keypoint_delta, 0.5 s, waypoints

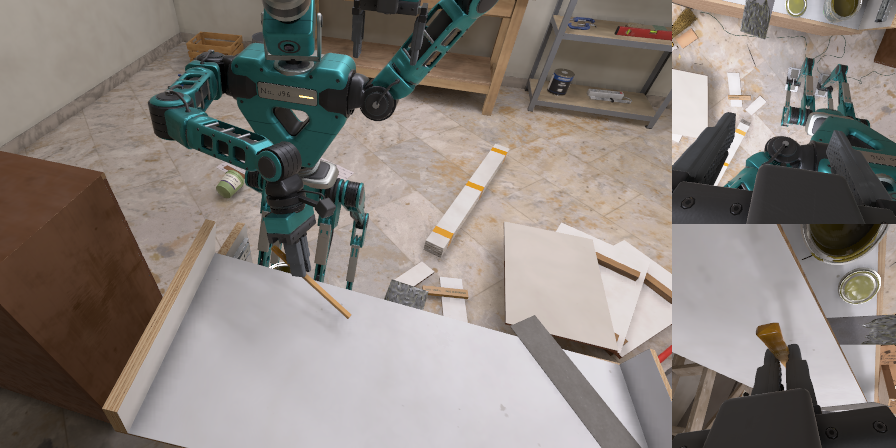R -53 601 490, 17 91 -38, 42 28 86, 10. L 97 286 739, 0 100 0, -96 0 26, 94. Camera 846, 2 70 71, 100 -3 0

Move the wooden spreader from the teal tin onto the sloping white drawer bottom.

R496532471529493500530482478 L500500500
